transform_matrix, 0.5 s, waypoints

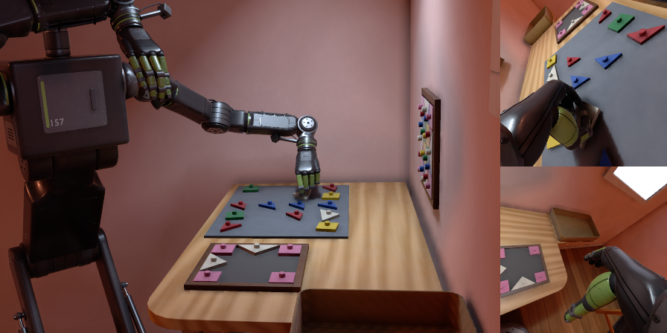R 420 76 1197, 0 0 -100, 100 0 0, 96, tips 15 -12 123, 21 106 124, 4 106 125, -13 107 122, -28 104 102. L 172 666 800, -1 0 -100, -76 65 1, 2, tips 18 -33 106, 19 -58 108, 7 -44 71, -10 -40 63, -21 -39 57. Base. Camera 1556 -438 1311, -81 54 -23, 56 83 -6
right matrix: 0.000 1.000 -0.001 0.420 1.000 0.000 -0.002 0.076 -0.002 -0.001 -1.000 1.197; gripper: 0.096; thumb: 0.015 -0.012 0.123; index: 0.021 0.106 0.124; middle: 0.004 0.106 0.125; ring: -0.013 0.107 0.122; little: -0.028 0.104 0.102
left matrix: -0.652 -0.758 -0.008 0.172 -0.758 0.652 0.000 0.666 0.005 0.006 -1.000 0.800; gripper: 0.002; thumb: 0.018 -0.033 0.106; index: 0.019 -0.058 0.108; middle: 0.007 -0.044 0.071; ring: -0.010 -0.040 0.063; little: -0.021 -0.039 0.057
base: 0.000 0.000 0.000

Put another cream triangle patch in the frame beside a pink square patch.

right matrix: 0.000 1.000 -0.001 0.420 1.000 0.000 -0.001 0.076 -0.001 -0.001 -1.000 1.197
left matrix: -0.645 -0.764 -0.009 0.220 -0.764 0.645 0.000 0.623 0.006 0.007 -1.000 0.833; gripper: 0.000; thumb: 0.018 -0.037 0.104; index: 0.019 -0.053 0.106; middle: 0.007 -0.044 0.065; ring: -0.010 -0.040 0.058; little: -0.020 -0.039 0.053
